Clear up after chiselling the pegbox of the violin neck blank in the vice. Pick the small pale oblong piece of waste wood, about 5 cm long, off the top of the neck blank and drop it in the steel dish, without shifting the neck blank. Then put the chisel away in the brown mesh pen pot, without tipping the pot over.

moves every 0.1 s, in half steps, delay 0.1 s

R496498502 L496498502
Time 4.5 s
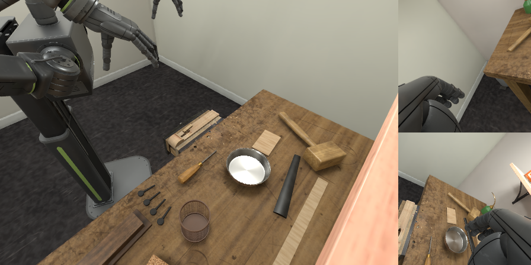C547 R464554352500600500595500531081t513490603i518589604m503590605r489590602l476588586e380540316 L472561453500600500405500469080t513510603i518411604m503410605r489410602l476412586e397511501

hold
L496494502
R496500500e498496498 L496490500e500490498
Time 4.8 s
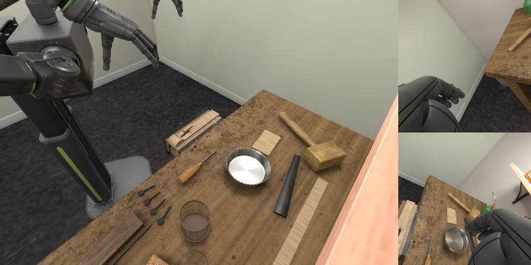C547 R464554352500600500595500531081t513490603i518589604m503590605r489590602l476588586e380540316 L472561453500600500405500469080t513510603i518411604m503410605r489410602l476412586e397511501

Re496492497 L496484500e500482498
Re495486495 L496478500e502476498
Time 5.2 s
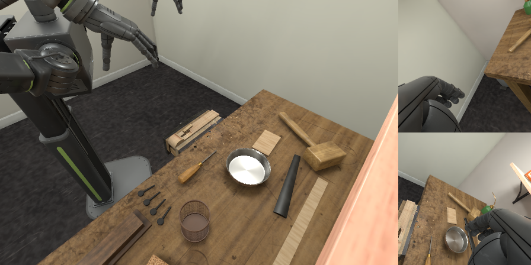C547 R464555352500600500595500531081t513490603i518589604m503590605r489590602l476588586e379538316 L472557453500600500405500469080t513510603i518411604m503410605r489410602l476412586e397508501

Re493476495 L498462502e500464500
Re491474495 L496458502e500458500
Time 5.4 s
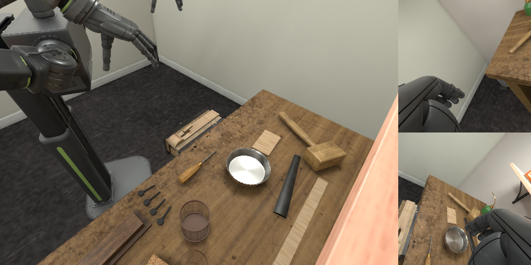C547 R464555352500600500595500531081t513490603i518589604m503590605r489590602l476588586e378536315 L472554453500600500405500469080t513510603i518411604m503410605r489410602l476412586e397505501

Re491470495 L496454500e500454500
Re489468495 L496450500e500450500
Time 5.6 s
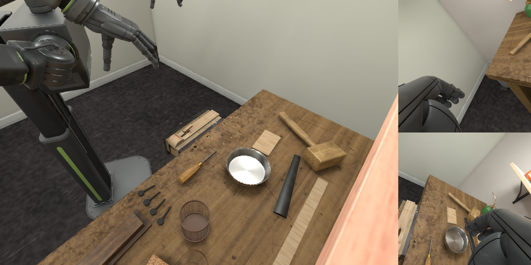C547 R464555352500600500595500531081t513490603i518589604m503590605r489590602l476588586e377534315 L472551453500600500405500469080t513510603i518411604m503410605r489410602l476412586e397501501

Re489464495 L496448500e500448500
Re489462495 L496446502e500446500
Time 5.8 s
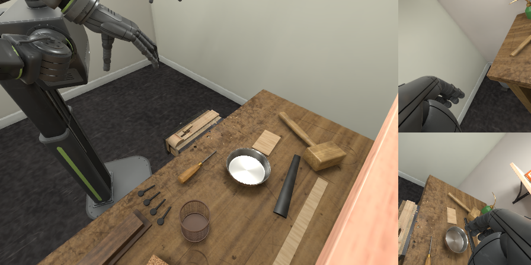C547 R464555352500600500595500531081t513490603i518589604m503590605r489590602l476588586e377531314 L472546453500600500405500469080t513510603i518411604m503410605r489410602l476412586e397497501

Re490460497 L496444502e500446500
Re492460497 L496442502e500446500
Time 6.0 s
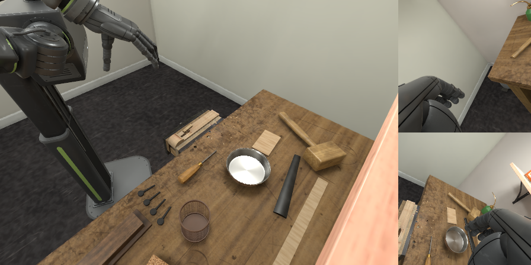C547 R464555352500600500595500531081t513490603i518589604m503590605r489590602l476588586e376527314 L472542453500600500405500469080t513510603i518411604m503410605r489410602l476412586e397492501

Re492458497 L496442502e500446500
Re492456497 L496442502e500446500
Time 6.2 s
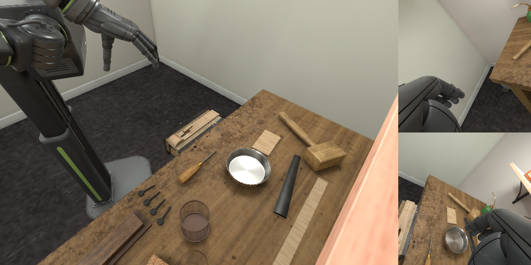C547 R464555352500600500595500531081t513490603i518589604m503590605r489590602l476588586e375524314 L472537453500600500405500469080t513510603i518411604m503410605r489410602l476412586e397488501

Re492454499 L496442502e500446498
Re494454499 L496442500e500446498
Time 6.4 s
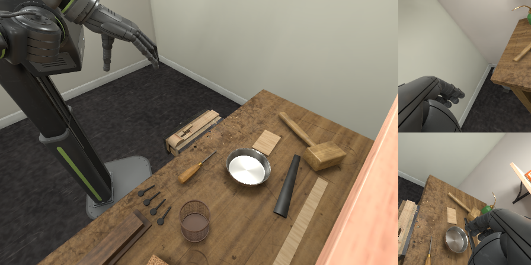C547 R464555352500600500595500531081t513490603i518589604m503590605r489590602l476588586e375520314 L472532453500600500405500469080t513510603i518411604m503410605r489410602l476412586e397483501

Re496452499 L496444500e500446498
Re496450499 L498448500e502446500
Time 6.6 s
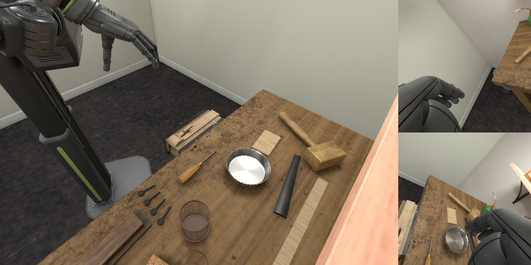C547 R464555352500600500595500531081t513490603i518589604m503590605r489590602l476588586e374516314 L472527453500600500405500469080t513510603i518411604m503410605r489410602l476412586e397479501

Re498448500 L498450502e502446500
R496496502e500448500 L496454502e502446500
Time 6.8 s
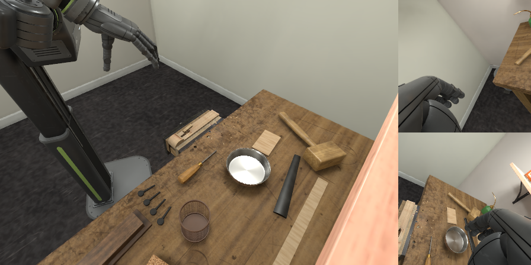C547 R464555352500600500595500531081t513490603i518589604m503590605r489590602l476588586e374512313 L472523453500600500405500469080t513510603i518411604m503410605r489410602l476412586e397474501

Re500454500 L496458502e500452500
Re502460500 L496464502e500460500
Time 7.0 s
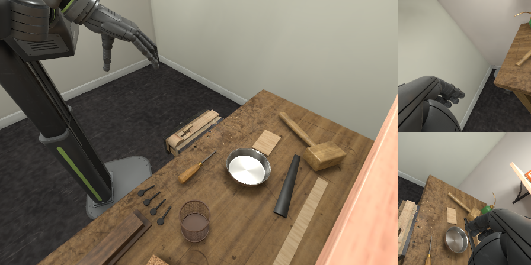C547 R464555352500600500595500531081t513490603i518589604m503590605r489590602l476588586e374508313 L472519453500600500405500469080t513510603i518411604m503410605r489410602l476412586e397470501

Re502468500 L496468502e500468500
Re502474500 L496472502e500474500
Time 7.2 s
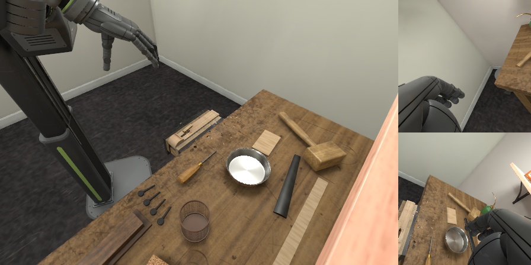C547 R464555352500600500595500531081t513490603i518589604m503590605r489590602l476588586e374505313 L472517453500600500405500469080t513510603i518411604m503410605r489410602l476412586e397467501

L496476502e500480500
L496482500e500484498
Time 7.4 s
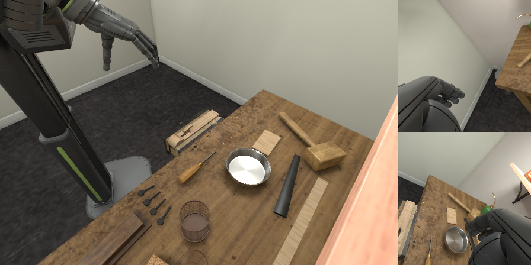C547 R464555352500600500595500531081t513490603i518589604m503590605r489590602l476588586e375503313 L472515453500600500405500469080t513510603i518411604m503410605r489410602l476412586e397465501

hold
hold
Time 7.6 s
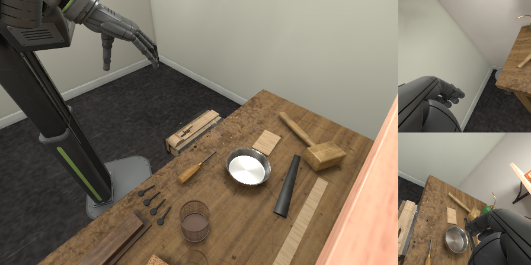C547 R464555352500600500595500531081t513490603i518589604m503590605r489590602l476588586e375502313 L472514453500600500405500469080t513510603i518411604m503410605r489410602l476412586e397464501

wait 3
Ri501500500r500491501l500498501
Rm501500500r500464495l502480506
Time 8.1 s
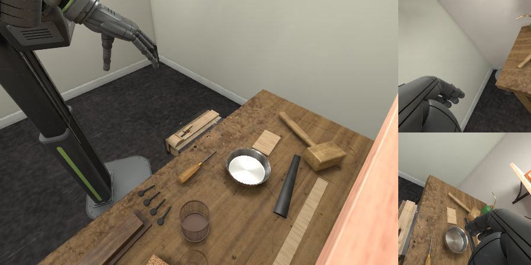C547 R464555352500600500595500531081t513490603i518589604m503590605r489590602l476588586e375502313 L472514453500600500405500469080t513510603i518411604m503410605r489410602l476412586e397464501

Ri502500500m502500500r502447473l505455497
Rr502458456l506449473
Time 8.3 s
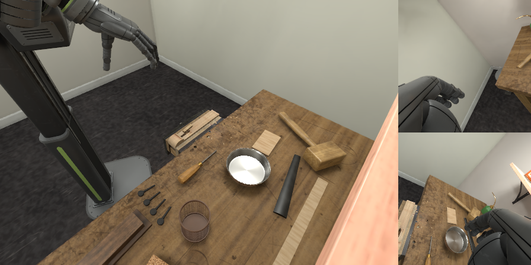C547 R464555352500600500595500531081t513490603i519589604m504590605r489564601l478575591e375502313 L472514453500600500405500469080t513510603i518411604m503410605r489410602l476412586e397464501

Rr502481463l503469461
Rl501490471
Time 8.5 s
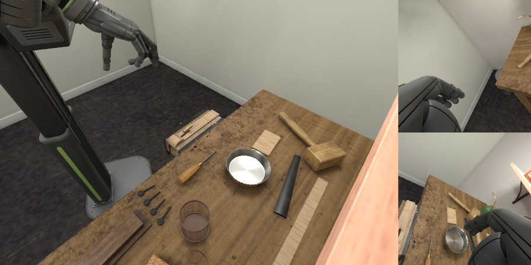C547 R464555352500600500595500531081t513490603i520589604m505590605r491534568l482535573e375502313 L472514453500600500405500469080t513510603i518411604m503410605r489410602l476412586e397464501

Rl500500487
Ri500499500r500500496l501500495
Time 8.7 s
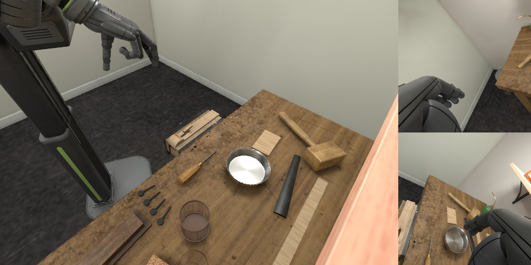C547 R464555352500600500595500531081t513489603i520589604m505590605r491533559l482532554e375502313 L472514453500600500405500469080t513510603i518411604m503410605r489410602l476412586e397464501

R502506504500502500500t500506501i500491501m500494500
R515518506500504500500t500511501i500486501m500488500
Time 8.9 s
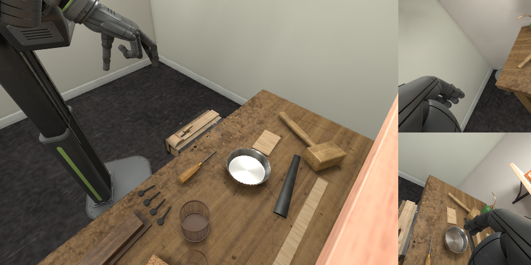C547 R464555352500600500595500531081t513490603i520588605m505589605r491533557l482532551e375501313 L472514453500600500405500469080t513510603i518411604m503410605r489410602l476412586e397464501

R534540512500510500500t500512501i500486500m500488500
R555562517500518502500t500512500i500488500m500488500
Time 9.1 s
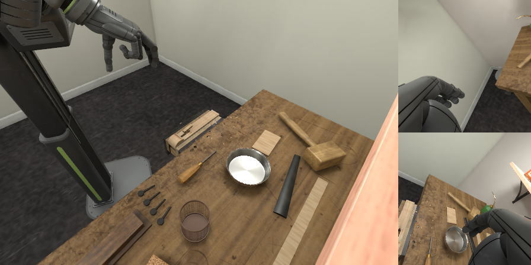C547 R465556353500600500596500529069t513498604i520577605m505581605r491533556l482533550e379500312 L472513453500600500405500469080t513510603i518411604m503410605r489410602l476412586e397464501

R569582524500524502500t500512500i500488500m500488500e624512473
R576594529500530504500t500513500i500488500m500488500
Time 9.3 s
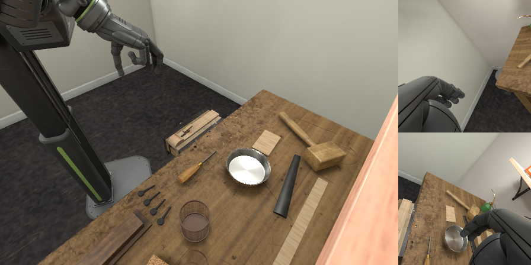C547 R470562354499600500597501524055t513504605i520570605m505574605r491533556l482532550e388500311 L472513453500600500405500469080t513510603i518411604m503410605r489410602l476412586e397464501

R577602535500534502500t500512500i500493500m500488500
R573604539500538502500t500510500i500495500m500495500
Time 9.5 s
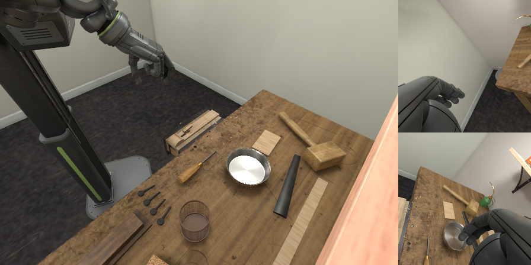C547 R477570356497600500599503516040t513512605i520562605m505566605r491533556l482532550e401505308 L472514453500600500405500469080t513510603i518411604m503410605r489410602l476412586e397464501

R568606544500540502500t500503500i500497500m500495500
R561608551500542502500t500503500m500496500
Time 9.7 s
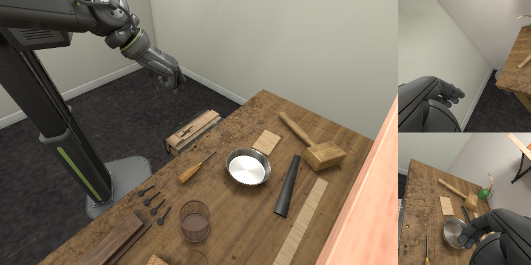C547 R483579359495600501600504505030t513518605i520560605m505562605r491533556l482532550e413514306 L472514453500600500405500469080t513510603i518411604m503410605r489410602l476412586e397464501

R550610558500544502500t500506499i500496499m500496499
R540612564500544502500t501519495i499490498m500490497r500500498l500500498
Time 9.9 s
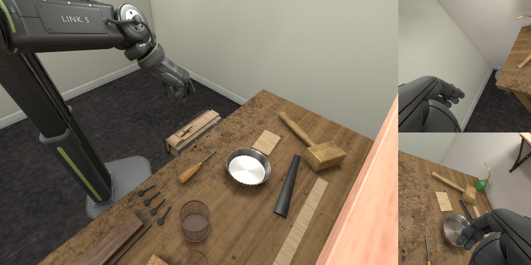C547 R489588363494600502600506493027t513519605i520559605m505559605r491533556l482532550e423526308 L472514453500600500405500469080t513510603i518411604m503410605r489410602l476412586e396464501

R524602566500542504500t499500500i500501500m501500500r500501500l500501500
R510588561500536502500t500495501m500502501
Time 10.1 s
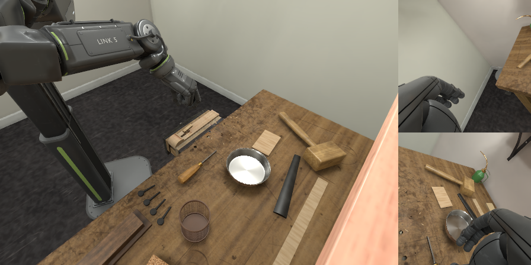C547 R492598368493600503598507481012t513529602i519553604m505554604r491533555l482533549e432538311 L472514453500600500405500469080t513510603i518411604m503410605r489410602l476412586e396464501

R499572557500530502500r500500501l500500501e556588547 L496498502
R493566555500526502500t500496501e560548547
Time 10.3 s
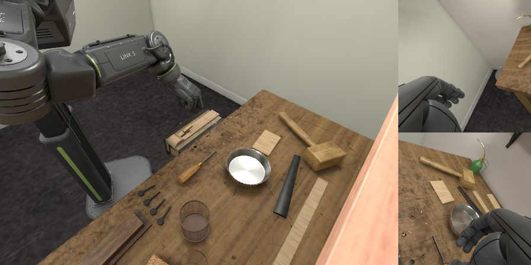C547 R493605373493600504595508471022t513523604i520558605m505557605r492534556l482533550e436546315 L472514453500600500405500469080t513510603i518411604m503410605r489410602l476412586e396464501

R487562556500524502500e575506553
R485560556498524502500e586482560
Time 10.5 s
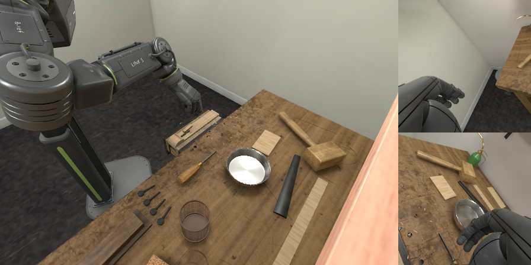C547 R492611378492600505593509464025t513521605i520559605m505558605r492534556l482533550e442548319 L472513453500600500405500469080t513510603i518411604m503410605r489410602l476412586e396464501

R485560554498524502500e589474570
R481574561499528504500e594484589
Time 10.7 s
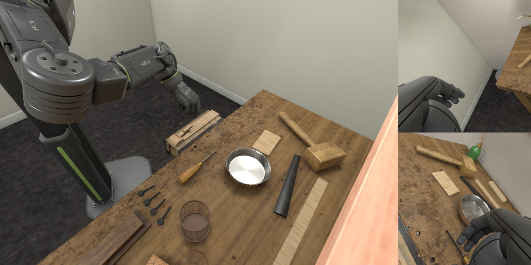C547 R491616383492600506590510457026t512520605i520559605m505558605r492534556l482533550e449546324 L472513453500600500405500469080t513510603i518411604m503410605r489410602l476412586e396464501

R482588565499530504500e591498604
R484598564499528504500e583512615
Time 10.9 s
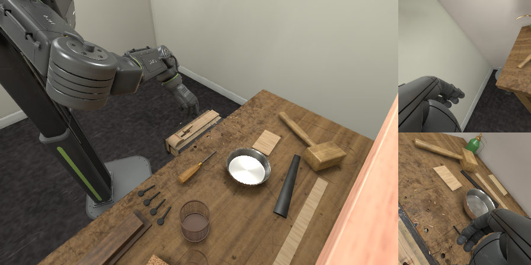C547 R490623388491599506586511450026t512520605i520559605m505558605r492534556l482533550e457546333 L472513453500600500405500469080t513510603i518411604m503410605r489410602l476412586e396464501

R491600556498526502500e561530605
R497584541500518502500
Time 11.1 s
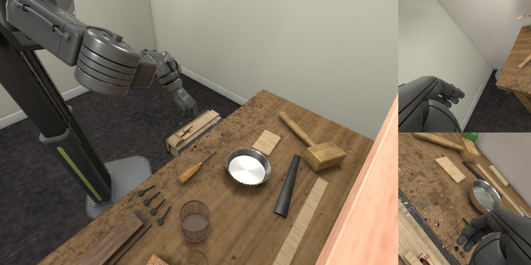C547 R489632394491599507581512443026t512520605i520559605m505558605r492534556l482533550e463548342 L472513453500600500405500469080t513510603i518411604m503410605r489410602l476412586e396464501

R499566526
R499538512
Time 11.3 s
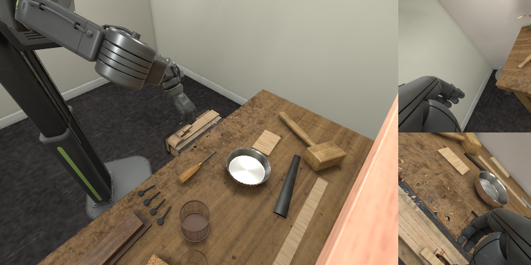C547 R489639397490599507578512439026t512520605i520559605m505558605r492534556l482533550e465551347 L472514453500600500405500469080t513510603i518411604m503410605r489410602l476412586e396464501

hold
R498504502
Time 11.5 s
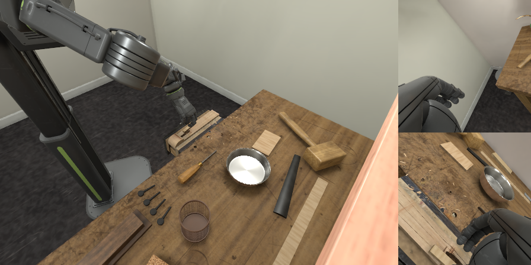C547 R489642398490599507578512438026t512520605i520559605m505558605r492534556l482533550e465552348 L472513453500600500405500469080t513510603i518411604m503410605r489410602l476412586e396464501

hold
hold
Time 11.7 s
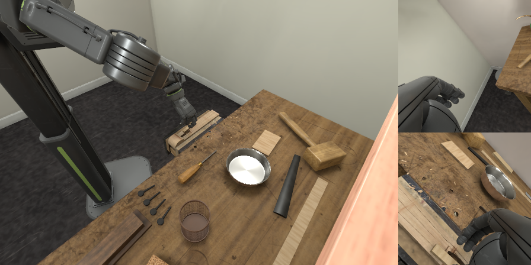C547 R489643398490599508578512438026t512520605i520559605m505558605r492534556l482533550e465553348 L472513453500600500405500469080t513510603i518411604m503410605r489410602l476412586e396464501

hold
hold
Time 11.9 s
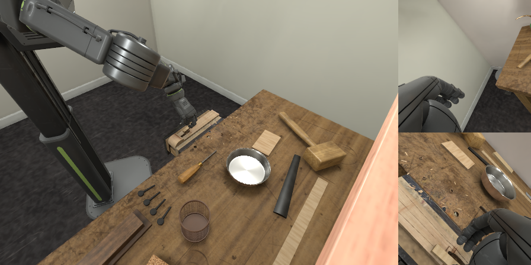C547 R489643398490599508578512438026t512520605i520559605m505558605r492534556l482533550e465553348 L472513453500600500405500469080t513510603i518411604m503410605r489410602l476412586e396464501

hold
R494496501
hold
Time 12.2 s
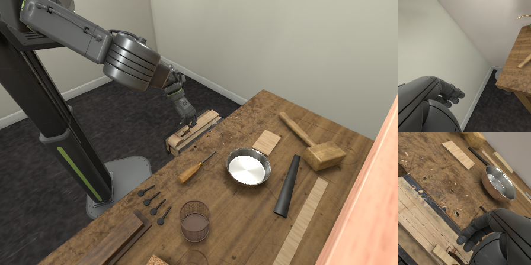C547 R489643398490599508578512438026t512520605i520559605m505558605r492534556l482533550e465553348 L472513453500600500405500469080t513510603i518411604m503410605r489410602l476412586e396464501

hold
hold
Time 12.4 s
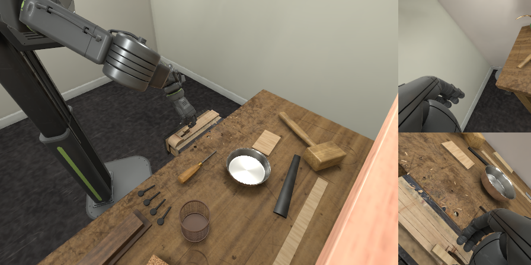C547 R489642398490599508578512438026t512520605i520559605m505558605r492534556l482533550e465552348 L472513453500600500405500469080t513510603i518411604m503410605r489410602l476412586e396464501

R498510502500504500500
R498520502
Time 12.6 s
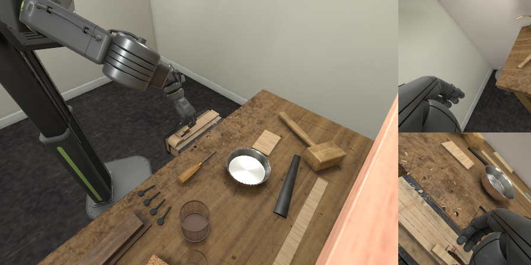C547 R489643398490599508577512438026t512520605i520559605m505558605r492534556l482533550e465553348 L472513453500600500405500469080t513510603i518411604m503410605r489410602l476412586e396464501

R499530504500504500500
R498532502
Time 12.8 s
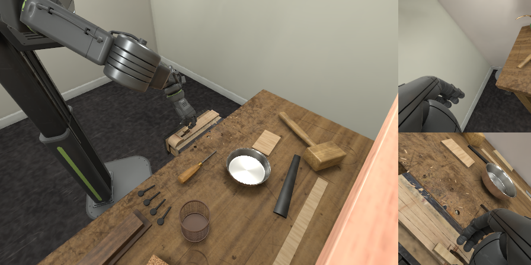C547 R489645398490599508577513437026t512520605i520559605m505558605r492534556l482533550e465554350 L472513453500600500405500469080t513510603i518411604m503410605r489410602l476412586e396464501

R498530502
R498522502
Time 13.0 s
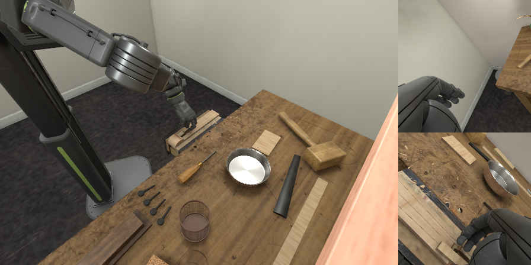C547 R489648398490599508576513437026t512520605i520559605m505558605r492534556l482533550e465556351 L472513453500600500405500469080t513510603i518411604m503410605r489410602l476412586e396464501

R498514502
hold
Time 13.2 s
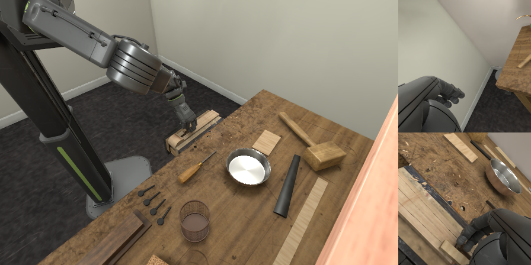C547 R489650398490599508576513437026t512520605i520559605m505558605r492534556l482533550e465557351 L472513453500600500405500469080t513510603i518411604m503410605r489410602l476412586e396464501

hold
hold
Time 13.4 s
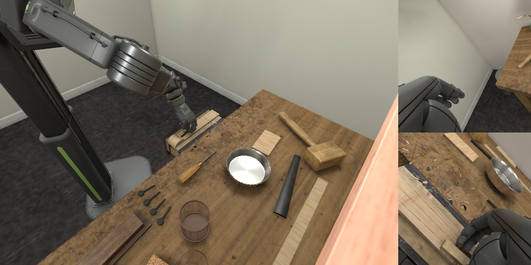C547 R489650398490599508576513437026t512520605i520559605m505558605r492534556l482533550e465557351 L472513453500600500405500469080t513510603i518411604m503410605r489410602l476412586e396464501

hold
hold
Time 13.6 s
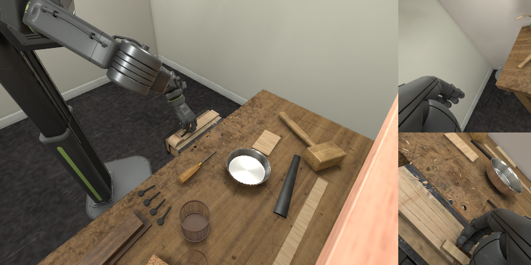C547 R489650398490599508576513437026t512520605i520559605m505558605r492534556l482533550e465557351 L472513453500600500405500469080t513510603i518411604m503410605r489410602l476412586e396464501

hold
hold
